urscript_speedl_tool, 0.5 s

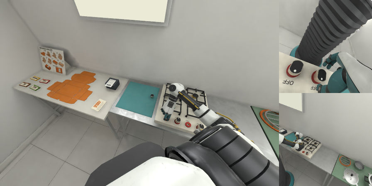R 215 650 338, 0 100 -1, -53 -1 -85, 52, tips 15 13 124, 24 81 125, 6 80 125, -10 41 61, -21 39 57. Base. Head -26 49. Camera 760, 0 75 66, 100 0 0

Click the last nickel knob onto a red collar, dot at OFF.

speedl(in_tool([0.001, 0.000, -0.045, -0.01, -0.02, 0.00]), a=5)
rq_move(116)
set_thumb([0.000, 0.000, 0.000])
set_index([0.000, 0.000, 0.000])
set_middle([0.000, 0.000, 0.000])
set_ring([0.000, 0.000, 0.008])
set_little([-0.001, 0.000, 0.003])
set_base([0.000, 0.000, 0.000])
set_head([0.00, 0.00])
